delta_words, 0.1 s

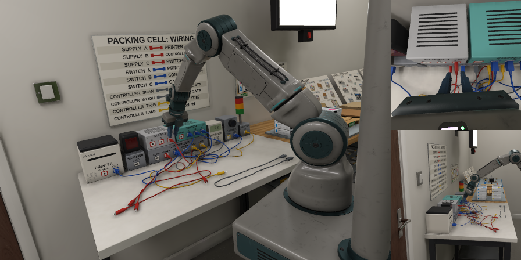R -138 278 1054, -28 88 38, 82 0 58, 22. Base. Camera 415, -3 25 97, 99 10 0

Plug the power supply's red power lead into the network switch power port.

R right 16 up 4 near 23 ccw 14 B500500500
